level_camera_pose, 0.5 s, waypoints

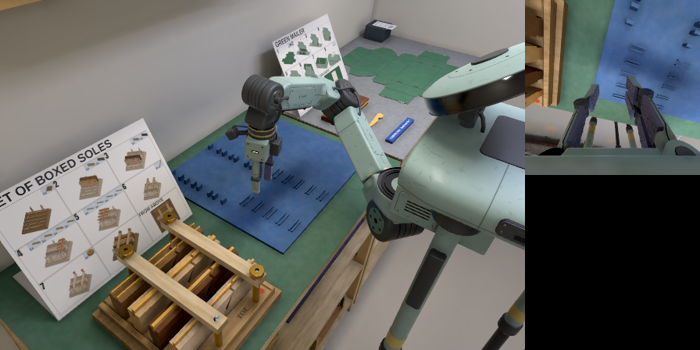R 13 658 773, 0 100 3, 32 -3 95, 44. Base. Camera 831, 2 64 77, 100 -3 0
R503664443500600503532497595044 B500500500

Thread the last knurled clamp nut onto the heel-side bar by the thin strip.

R504672491499600506496494600044
